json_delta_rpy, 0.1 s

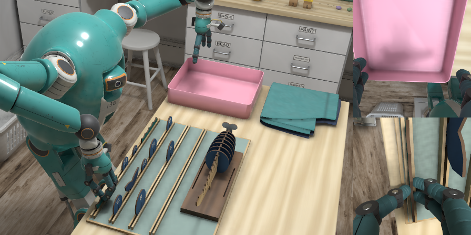R 303 -420 39, 17 2 -99, 99 0 17, 1, tips 0 -10 146, 12 7 148, -12 8 147. L 373 287 189, 1 0 -100, 0 -100 0, 126, tips 0 75 145, 12 -74 147, -12 -74 147. Base. Camera 830 -1384 1062, -25 78 -57, 94 33 4

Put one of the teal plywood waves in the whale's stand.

{"right": {"position": {"x": 0.1, "y": 0.0, "z": 9.2}, "grip": 0.00, "thumb": {"thumb_x": 0.0, "thumb_y": 7.9, "thumb_z": -6.1}, "index": {"index_x": 0.0, "index_y": -6.5, "index_z": -4.0}, "middle": {"middle_x": 0.0, "middle_y": -5.5, "middle_z": -4.1}}}
